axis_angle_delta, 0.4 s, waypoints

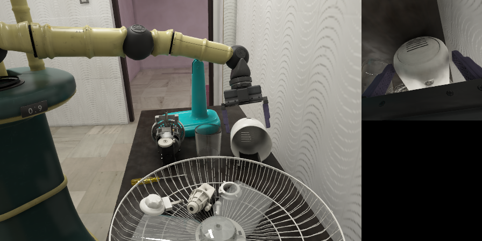R 515 516 828, 39 -31 -87, 81 56 17, 110. Camera 865 -138 1181, -64 65 -41, 73 68 -6

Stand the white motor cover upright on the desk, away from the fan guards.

position: 0.4 -0.1 -2.0; rotation: 0.92 0.24 0.31 0.1; gripper: 7.0
